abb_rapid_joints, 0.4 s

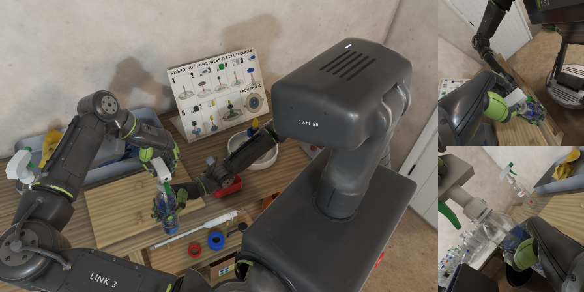R joints 66 35 -108 98 62 21 88, 417 70 943, -34 93 -13, 94 34 -1, 12, tips 15 28 121, 20 60 123, 4 52 124, -12 60 121, -27 87 109. L joints 94 29 -79 88 125 -85 -55, 419 40 1109, -4 3 -100, 47 88 1, 21, tips 19 -27 124, 21 -65 126, 4 -62 124, -12 -60 121, -27 -60 109. Torso joints 452. Base. Camera -39 350 1694, 48 -55 -68, -75 -67 1
T_ROB_R: MoveAbsJ [66.5,35.3,-107.9,97.6,61.7,20.8,88.1], vmax, fine, tool0;
T_ROB_R: g_MoveTo 12.4;
T_ROB_R: Set_thumb [14.8,28.5,121.2];
T_ROB_R: Set_index [20.1,59.9,123.3];
T_ROB_R: Set_middle [4.1,51.9,124.4];
T_ROB_R: Set_ring [-11.9,60.4,120.8];
T_ROB_R: Set_little [-27.5,86.8,109.4];
T_ROB_L: MoveAbsJ [94.5,29.1,-79.0,88.3,125.4,-84.8,-54.7], vmax, fine, tool0;
T_ROB_L: g_MoveTo 21.4;
T_ROB_L: Set_thumb [19.1,-27.1,123.9];
T_ROB_L: Set_index [21.5,-64.6,125.7];
T_ROB_L: Set_middle [3.6,-62.4,124.3];
T_ROB_L: Set_ring [-11.5,-60.1,120.8];
T_ROB_L: Set_little [-27.4,-59.6,108.7];
Set_torso [452.5];
Set_base [0.0,0.0,0.0];

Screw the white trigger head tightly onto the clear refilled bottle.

T_ROB_R: MoveAbsJ [66.8,35.6,-107.6,98.3,61.9,19.9,87.6], vmax, fine, tool0;
T_ROB_R: g_MoveTo 0.0;
T_ROB_R: Set_thumb [18.3,53.8,113.1];
T_ROB_R: Set_index [19.9,45.5,118.8];
T_ROB_R: Set_middle [4.4,44.5,120.6];
T_ROB_R: Set_ring [-11.7,58.6,120.3];
T_ROB_L: MoveAbsJ [97.6,28.6,-79.7,86.9,127.9,-86.0,-54.5], vmax, fine, tool0;
T_ROB_L: g_MoveTo 27.5;
T_ROB_L: Set_thumb [19.2,-23.2,124.2];
T_ROB_L: Set_index [21.4,-68.6,125.8];
T_ROB_L: Set_middle [3.4,-66.9,124.8];
T_ROB_L: Set_ring [-11.6,-64.4,120.8];
T_ROB_L: Set_little [-27.4,-63.7,108.7];
Set_torso [450.9];
Set_base [0.1,0.0,0.0];
